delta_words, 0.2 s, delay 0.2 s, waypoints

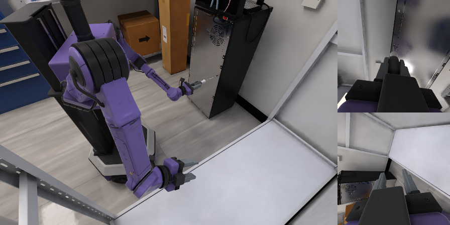R 72 592 231, 79 50 36, -17 74 -65, 47. L 193 764 926, 86 0 51, -51 -4 86, 29. Base. Camera 1312, -2 76 65, 100 3 0

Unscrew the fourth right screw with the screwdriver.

R right 0 tipaway 0 L right 4 up 1 away 2 tipnear 54 tipright 31 close 10 B500500500
